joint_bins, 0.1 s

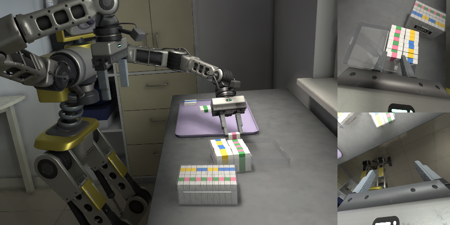R joints -6 113 33 114 -57 102 -144, 316 -342 309, 0 0 -100, 0 -100 0, 110. L joints 78 11 -87 59 -76 45 -36, 587 -81 80, 20 -67 -71, -96 -29 0, 37. Torso joints 366. Base. Camera 664 -1103 518, -26 91 -33, 97 24 -8

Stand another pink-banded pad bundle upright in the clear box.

128 128 128 128 128 128 128 255 128 128 128 128 128 128 128 135 128 128 128 128
